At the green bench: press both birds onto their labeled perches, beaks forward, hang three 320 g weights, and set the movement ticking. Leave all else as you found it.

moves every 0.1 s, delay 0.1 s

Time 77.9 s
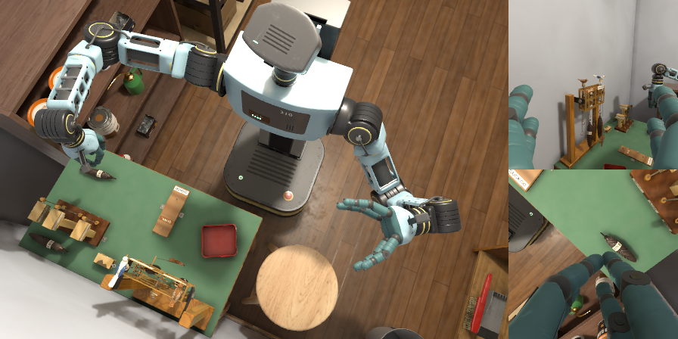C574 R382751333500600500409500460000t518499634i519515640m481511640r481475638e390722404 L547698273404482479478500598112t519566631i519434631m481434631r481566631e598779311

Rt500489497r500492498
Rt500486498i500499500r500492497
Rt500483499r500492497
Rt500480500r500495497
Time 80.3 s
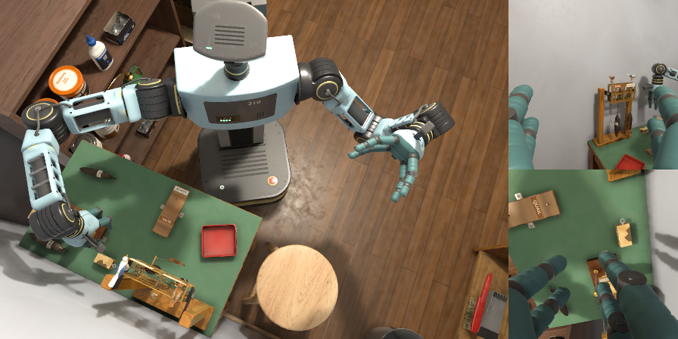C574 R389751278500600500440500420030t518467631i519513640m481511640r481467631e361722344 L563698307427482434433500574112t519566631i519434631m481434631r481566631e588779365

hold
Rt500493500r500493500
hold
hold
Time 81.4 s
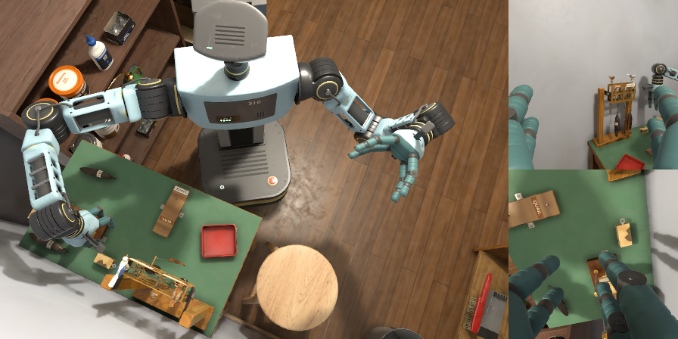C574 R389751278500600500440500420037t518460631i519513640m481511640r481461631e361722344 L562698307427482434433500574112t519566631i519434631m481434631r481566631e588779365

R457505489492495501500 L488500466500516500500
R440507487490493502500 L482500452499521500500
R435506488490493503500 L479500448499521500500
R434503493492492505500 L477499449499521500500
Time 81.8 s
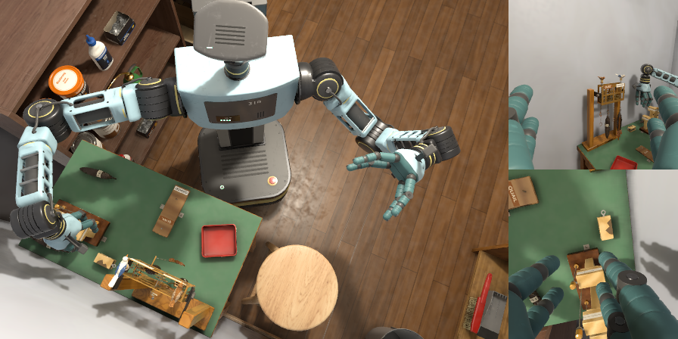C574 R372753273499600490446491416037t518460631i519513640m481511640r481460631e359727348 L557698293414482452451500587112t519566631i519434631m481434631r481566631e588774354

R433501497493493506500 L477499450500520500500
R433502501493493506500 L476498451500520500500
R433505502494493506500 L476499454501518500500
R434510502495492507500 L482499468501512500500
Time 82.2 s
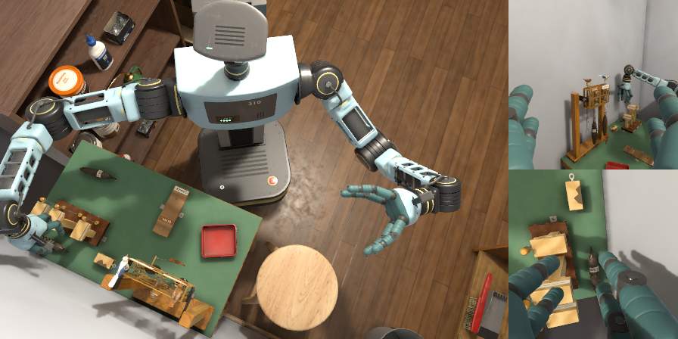C574 R349754272495598482454482413037t518460631i519513640m481511640r481460631e358730352 L549698276405482475474500597112t519566631i519434631m481434631r481566631e583764339

R438513502496492507500
R458510503
R479504503
hold
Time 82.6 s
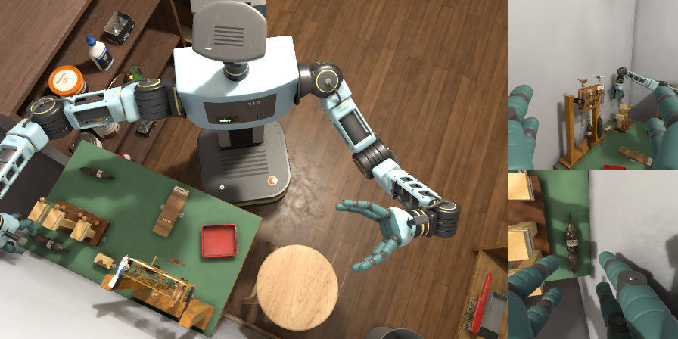C574 R332758272491597478462477411037t518460631i519513640m481511640r481460631e357731353 L546698272404482479479500598112t519566631i519434631m481434631r481566631e581761335

hold
hold
hold
hold
hold
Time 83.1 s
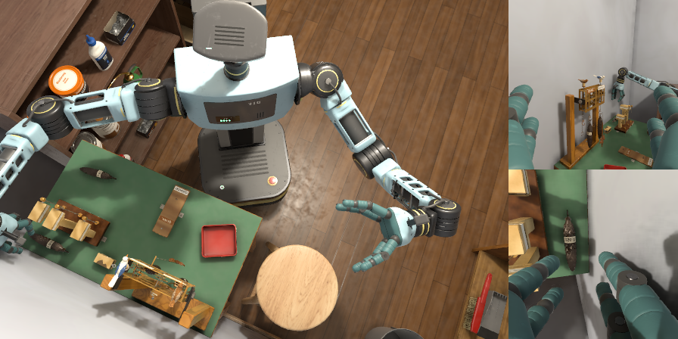C574 R332758272491597478462476411037t518460631i519513640m481511640r481460631e357731353 L546698272404482479479500598112t519566631i519434631m481434631r481566631e581761335

R502499501 L502499502
hold
hold
hold
R496513499501500500500
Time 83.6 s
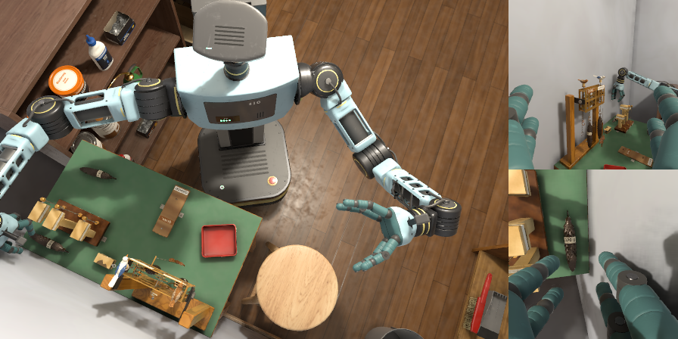C574 R332758272491597478462476411037t518460631i519513640m481511640r481460631e357732353 L547698272404482479479500598112t519566631i519434631m481434631r481566631e581761335

R492528496502500499500
R491538496
R494538497501500499500
R497536500
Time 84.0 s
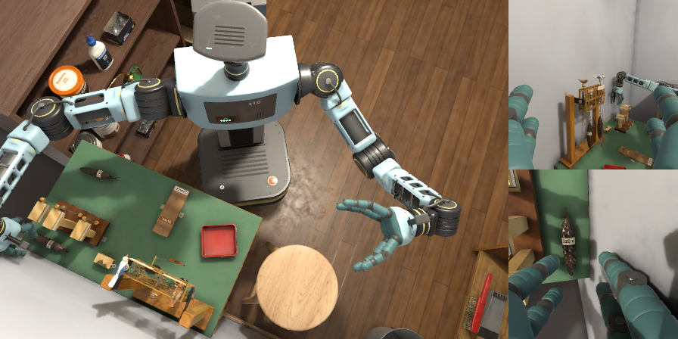C574 R330769270492598480461479410037t518460631i519513640m481511640r481460631e357732353 L547698272404482479479500598112t519566631i519434631m481434631r481566631e581761335

R500535501
R501534501
R501534501
R501533502501500500500
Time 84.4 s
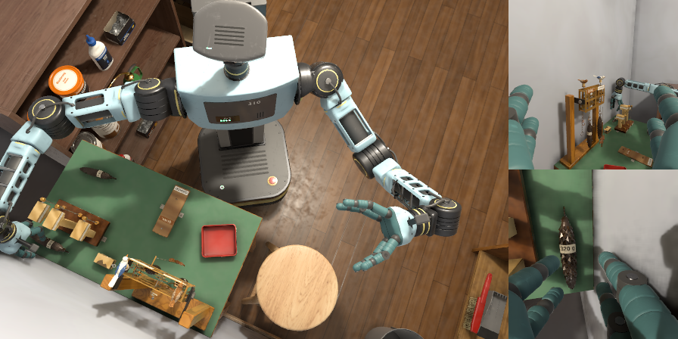C574 R329781270492598481461479410037t518460631i519513640m481511640r481460631e357734354 L547698272404482479479500598112t519566631i519434631m481434631r481566631e581761335

R502532504
R503530506503499499500
R503528507504499498500
R503525506
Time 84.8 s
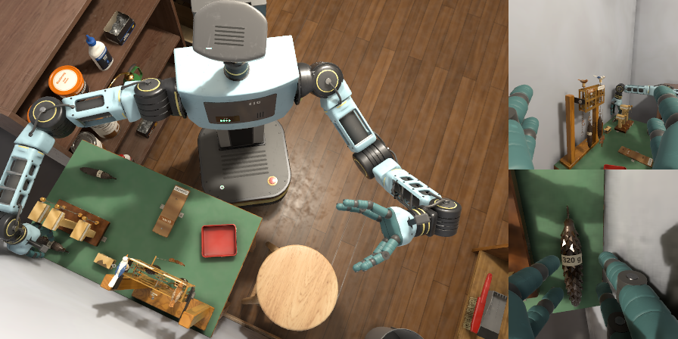C574 R330793272493598484462482409037t518460631i519513640m481511640r481460631e357735354 L547698272404482479479500598112t519566631i519434631m481434631r481566631e581761335

R502522504502500499500
R501517503
R501513502
hold
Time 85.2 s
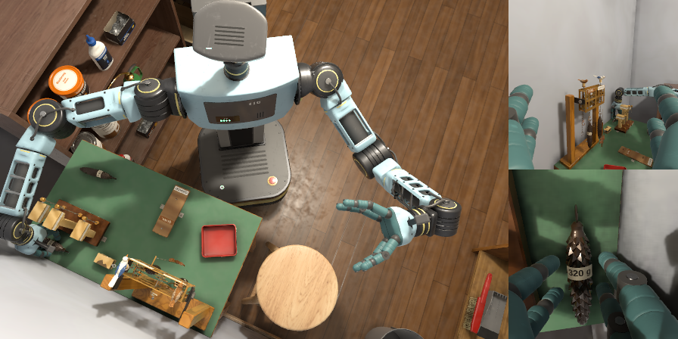C574 R330800273494599486461484409037t518460631i519513640m481511640r481460631e357735353 L547698272404482479479500598112t519566631i519434631m481434631r481566631e581761335

R501502501
hold
hold
Rt500517500r500515500
Rt500522501r500512502
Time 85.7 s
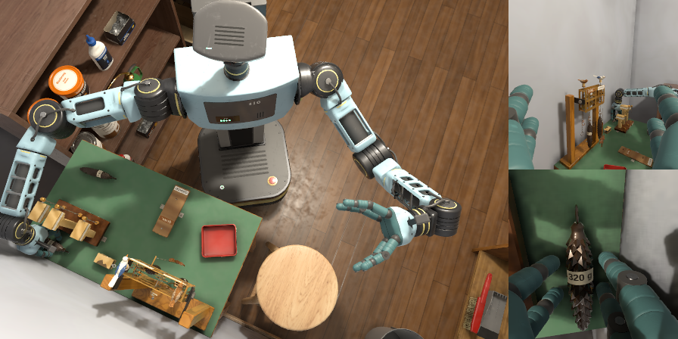C574 R330801273494599486461484409034t518463631i519513640m481511640r481462631e357735353 L547698272404482479479500598112t519566631i519434631m481434631r481566631e581761335

R501499501t500521500r500512501
Rt500520499r500512501
Rt500521497r500513500
Rt500521496r500513499
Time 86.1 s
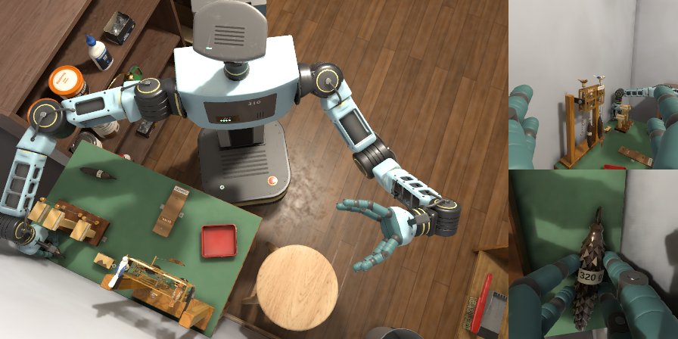C574 R330801273494599486461484409019t519484633i519519641m481513640r481476633e357735353 L547698272404482479479500598112t519566631i519434631m481434631r481566631e581761335

Rt500524493i500493499r500514498
Rt500523490m499497499r500516496
Rt500520488m499495499r500517495
Rt499512490i500484499m499493499r500517494
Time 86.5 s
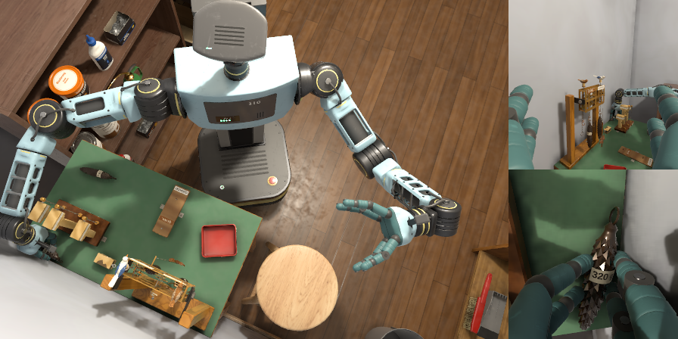C574 R330801273494599486461485409018t519495631i519528641m481521641r481486632e357735353 L547698272404482479479500598112t519566631i519434631m481434631r481566631e581761335

hold
hold
R500497500500501500500t500490504r500501500
R501495501500501499500t501484506
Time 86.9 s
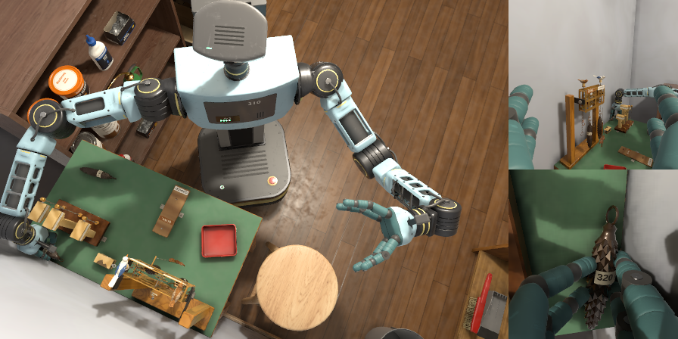C574 R330801273494599486461485409018t518494628i519527641m481523641r481488631e357735353 L547698272404482479479500598112t519566631i519434631m481434631r481566631e581761335

R501492502501501499500t501480507m500488499
R502488503503500499500t502486504i500490499m500490499r500507498
R501484503504500498500t501498501i499498500m501491499r500512496
R501482502504500498500t500509498i500496499m500495499r500515494
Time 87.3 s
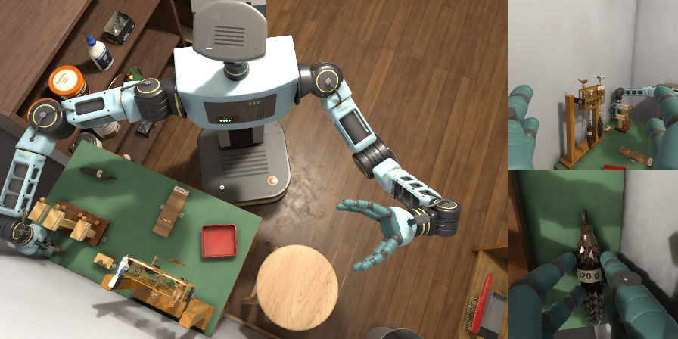C574 R330797273495599489461488409023t520475635i519514640m481514640r481489631e358734352 L547698272404482479479500598112t519566631i519434631m481434631r481566631e581761335

R501482502504500498500t499513496r500509496
R502482502503500499500t499510497r500499500
R501487502502500499500t499506498r500493503
R501493502
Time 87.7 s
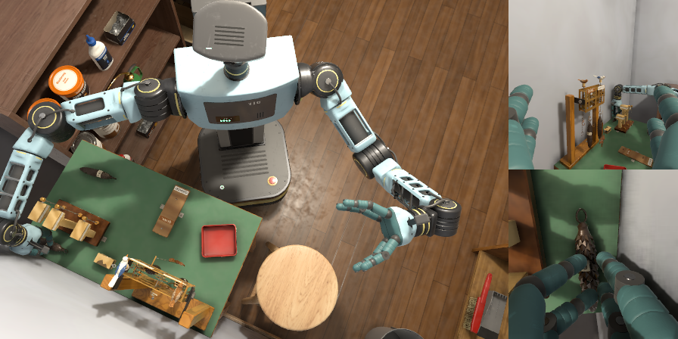C574 R331792274497600492460492409007t519488632i519511640m481512640r481495629e358733350 L547698272404482479479500598112t519566631i519434631m481434631r481566631e581761335

Rr500495502
Rr500497501
hold
Rt500492500r500492500
Rt500481500r500489500
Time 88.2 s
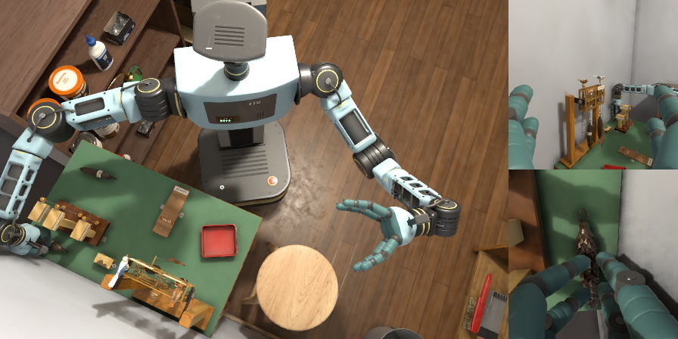C574 R331792274498600493460493409010t518485632i519511640m481512640r481487631e358733350 L547698272404482479479500598112t519566631i519434631m481434631r481566631e581761335

Rt500480500r500489500
Rr500488500
Rr500487500
Rr500489500
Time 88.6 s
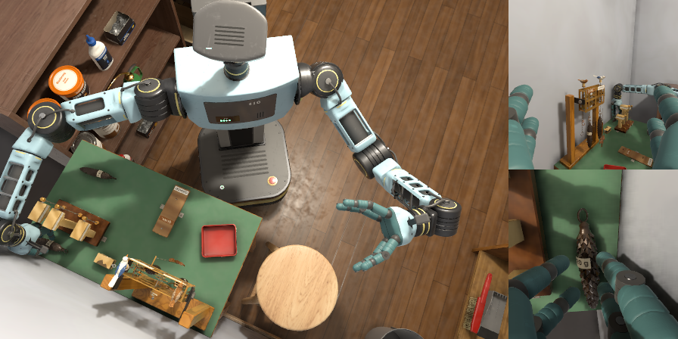C574 R331792274498600493460493409027t518468632i519511640m481512640r481475631e358733350 L547698272404482479479500598112t519566631i519434631m481434631r481566631e581761335

hold
hold
hold
hold
R498506500496500503500
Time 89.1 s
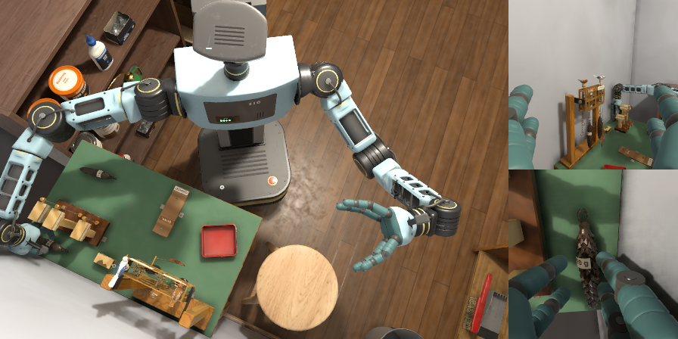C574 R331792274498600493460493409027t518468631i519511640m481512640r481468631e358733350 L547698272404482479479500598112t519566631i519434631m481434631r481566631e581761335

R496512499492500505500
R496517500491499505500
R498516500493499503500
R500515501496500502500
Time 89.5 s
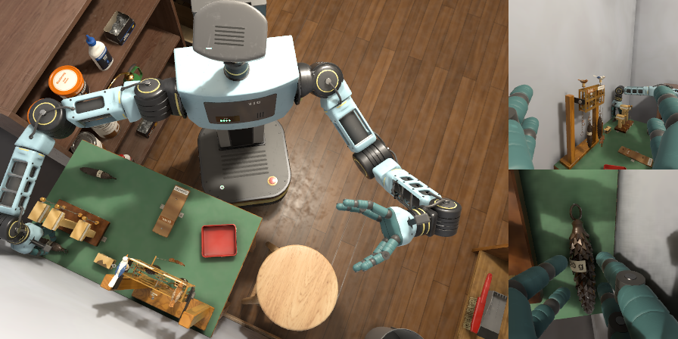C574 R329797273493599484461483409027t518468631i519511640m481512640r481468631e357735354 L547697272404482479479500598112t519566631i519434631m481434631r481566631e581761335

R501515501
R501512501
R501508500
hold
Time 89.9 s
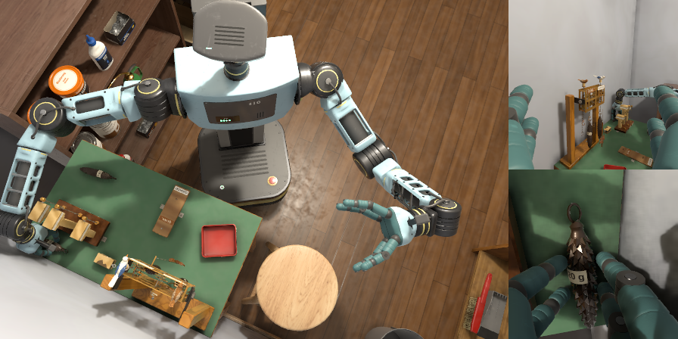C574 R329802273492598483461481410027t518468631i519511640m481512640r481468631e357735354 L547698272404482479479500598112t519566631i519434631m481434631r481566631e581761335

hold
Rt500499499
hold
Rt501498499
Rt500507500r500508500
Rt500517501r500512501
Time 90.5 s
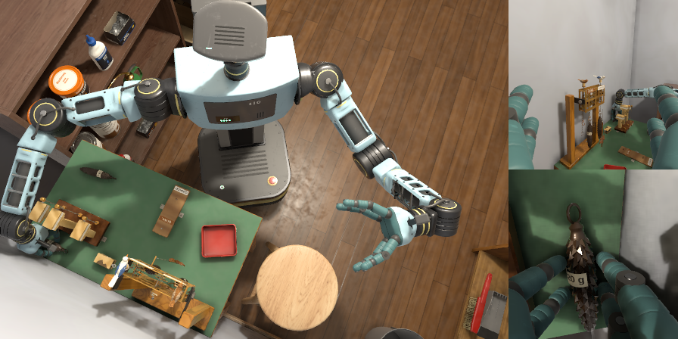C574 R329802273492598483461481410027t519468630i519511640m481512640r481469631e357735354 L547698272404482479479500598112t519566631i519434631m481434631r481566631e581761335

Rt500517501
Rt500519499
Rt500521497r500503500
Rt499523494i500495499r500500501
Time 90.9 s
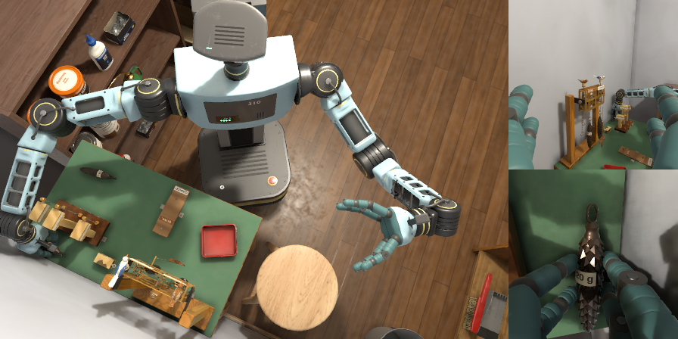C574 R329802273492598483461481410019t519483633i519518641m481515641r481478632e357735354 L547698272404482479479500598112t519566631i519434631m481434631r481566631e581761335

Rt499524492m500499500r500504500
Rt498520490i500489499m500499500
Rt498515490m499499500r500504499
Rt498506492m499499500
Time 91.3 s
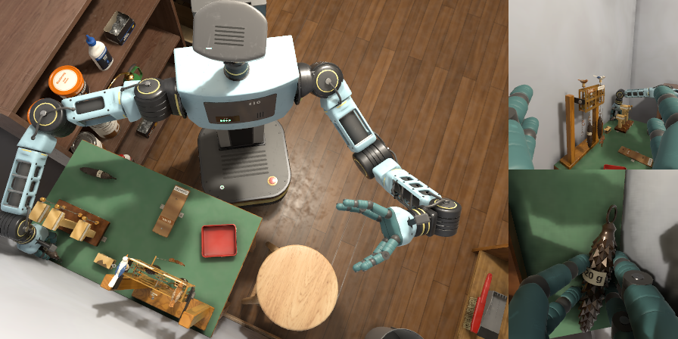C574 R329802273492598483461481410019t518491631i519526641m481519641r481481632e357735354 L547698272404482479479500598112t519566631i519434631m481434631r481566631e581761335

hold
hold
R501495501501500499500t502495503
R501492501503499498500t504492506m500497500
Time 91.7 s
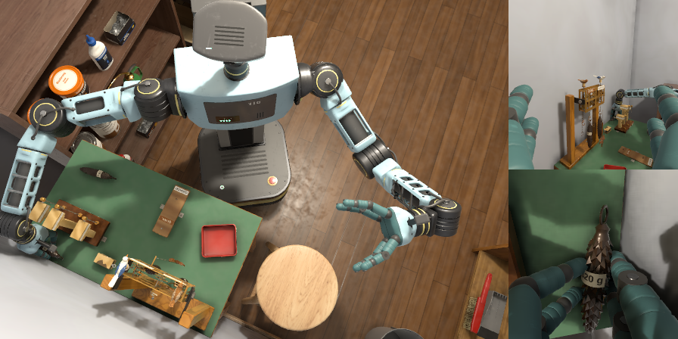C574 R329802273492598483461482410019t517486629i519522641m481519641r481481632e357735354 L547698272404482479479500598112t519566631i519434631m481434631r481566631e581761335

R501490501504499498500t506493506m500497500r500503499
R500490501504500498500t505496505i500493499m500499500r500505499
R500489501504500498500t502504501i500497500r500506498
R501489502504500498500t498511497
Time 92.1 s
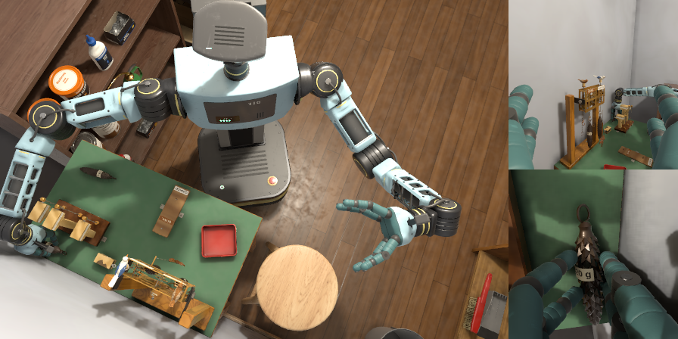C574 R329799273495599488461487409021t523477636i519514640m481518641r481484631e358734351 L547698272404482479479500598112t519566631i519434631m481434631r481566631e581761335

R501487502
R501486502t496503496
R500484502
R501484502499500500500
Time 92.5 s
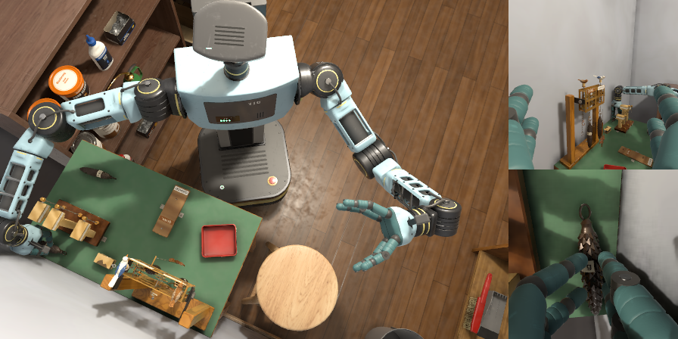C574 R329794273496599491461490408011t519486631i519513640m481517641r481486630e358733350 L547698272404482479479500598112t519566631i519434631m481434631r481566631e581761335

R501488501
R501493501
hold
hold
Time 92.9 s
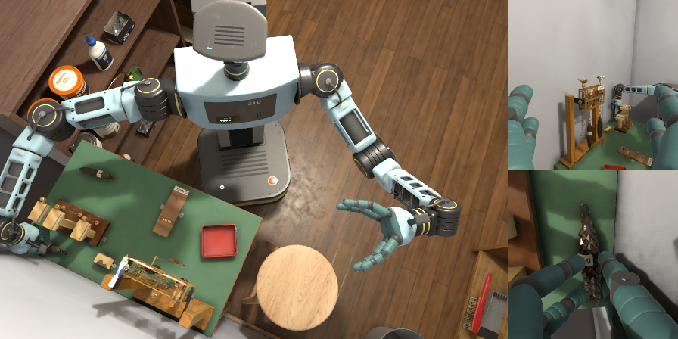C574 R329791273496599490461489408012t518485631i519513640m481517641r481486630e358733351 L547698272404482479479500598112t519566631i519434631m481434631r481566631e581761335

hold
Rt500482500r500486501
hold
Rr500486501
Rr500489500
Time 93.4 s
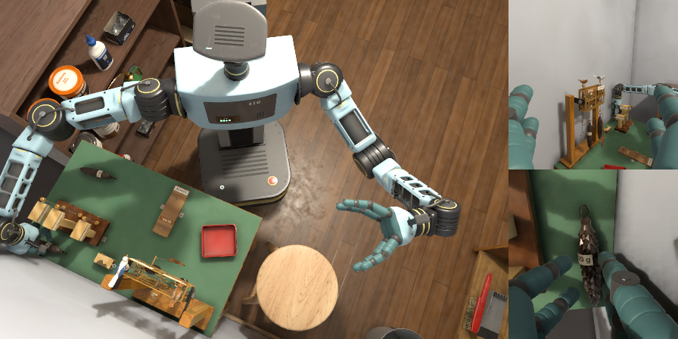C574 R329791273496599490461489408028t518469631i519513640m481517641r481474631e358733351 L547698272404482479479500598112t519566631i519434631m481434631r481566631e581761335

Rr500493500
hold
hold
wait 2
R492502503498503501500
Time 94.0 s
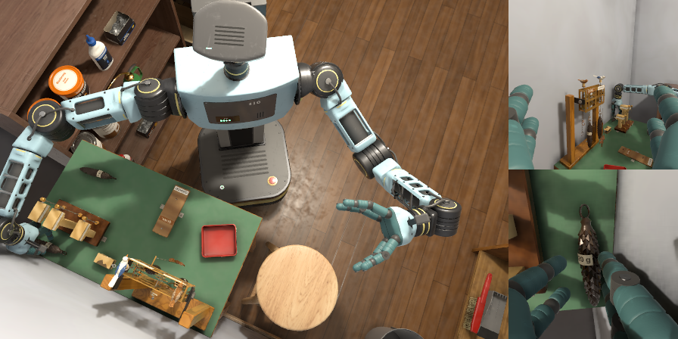C574 R329792273496599490461489408030t518467631i519513640m481517641r481468631e358733351 L547698272404482479479500598112t519566631i519434631m481434631r481566631e581761335

R483505506495506503500
R478508507494508503500
R479510507494507503500
R486513505496505502500
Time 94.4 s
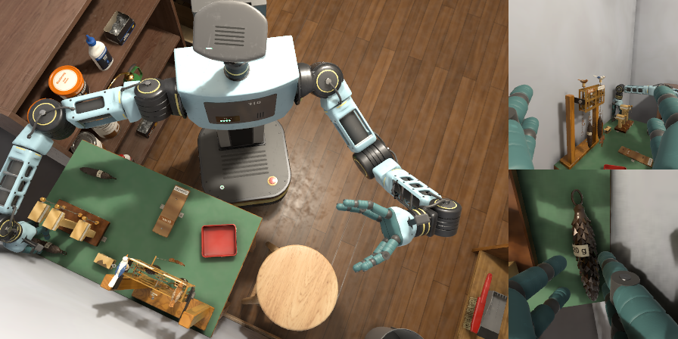C574 R323794275493599485455483412030t518467631i519513640m481517641r481468631e357734354 L547697272404482479479500598112t519566631i519434631m481434631r481566631e581761335

R493515503
R498516503
R501514503502502499500
R502509506505504498500
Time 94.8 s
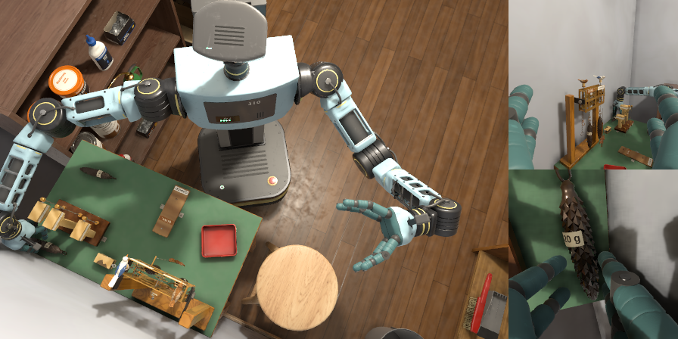C574 R321799275491598483453481414030t518467631i519513640m481517641r481468631e357735354 L547698272404482479479500598112t519566631i519434631m481434631r481566631e581761335

R503504508507506496500
R503501507
hold
R502499503
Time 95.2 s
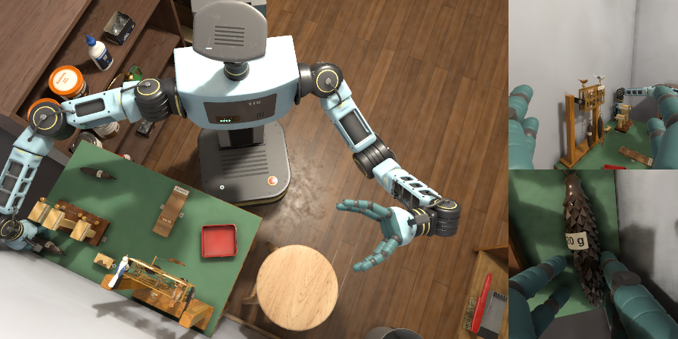C574 R321801277494599490448488416031t518467631i519514640m481517641r481468631e358734351 L547698272404482479479500598112t519566631i519434631m481434631r481566631e581761335

hold
hold
hold
Rt500509500r500508500
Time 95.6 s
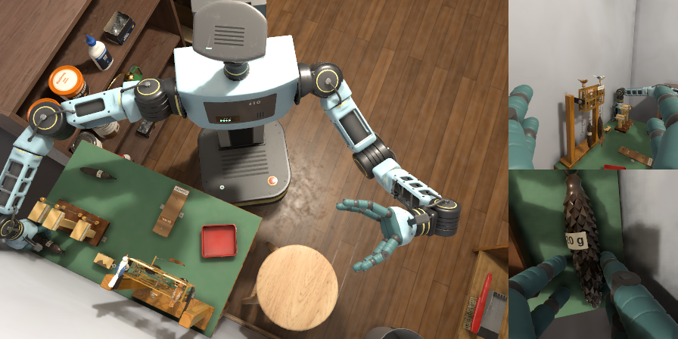C574 R321801278494599490447489416030t518467631i519513640m481517641r481468631e358734351 L547698272404482479479500598112t519566631i519434631m481434631r481566631e581761335

Rt500519500r500510502
Rr500510502
Rt500512500r500511501
Rt500516498r500513499
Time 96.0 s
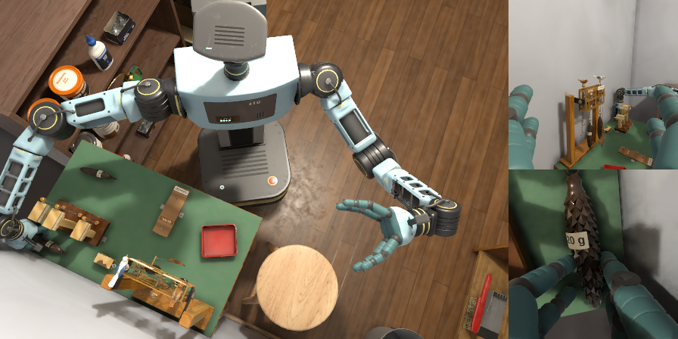C574 R321801278494599490448489416019t518480632i519515641m481518641r481476633e358734351 L547698272404482479479500598112t519566631i519434631m481434631r481566631e581761335

Rt501520495r500513498
Rt501523493m500499500
Rt500523491i500493499m500499500
Rt499520490m500501500
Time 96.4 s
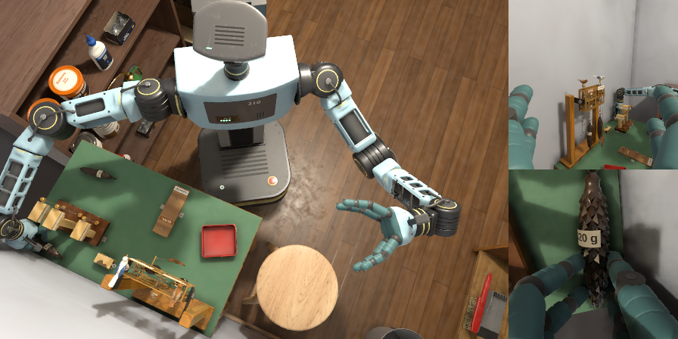C574 R321801278494599490448489416018t520489632i519522641m481520641r481489631e358734351 L547698272404482479479500598112t519566631i519434631m481434631r481566631e581761335

Rt498515490i501487499
hold
hold
hold
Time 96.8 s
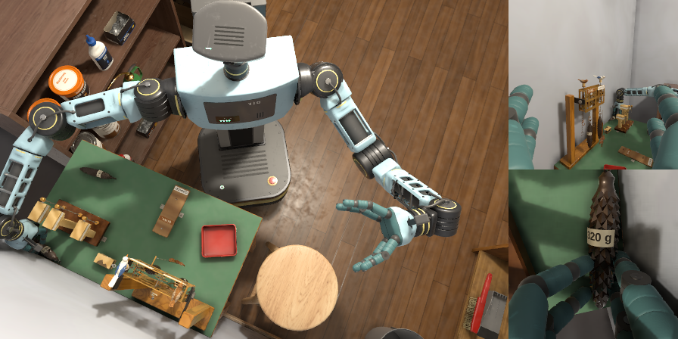C574 R321802278494599491448489416017t519494628i519527641m481524641r481490631e358734351 L547698272404482479479500598112t519566631i519434631m481434631r481566631e581761335

hold
hold
hold
hold
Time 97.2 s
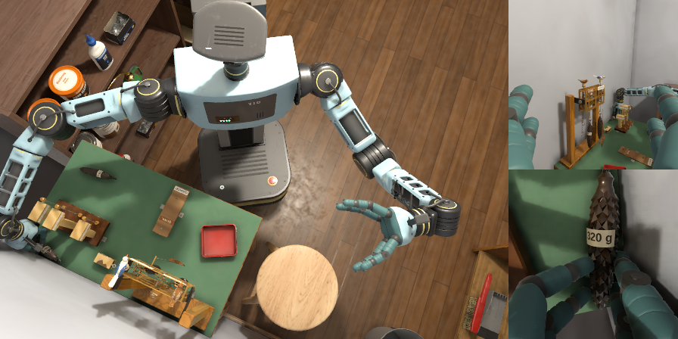C574 R321801278494599491448489416017t518494628i519527641m481525641r481490631e358734351 L547698272404482479479500598112t519566631i519434631m481434631r481566631e581761335

R496497504500501499500
R492497507500503499500
R488497509499503499500
R488498509499504500500
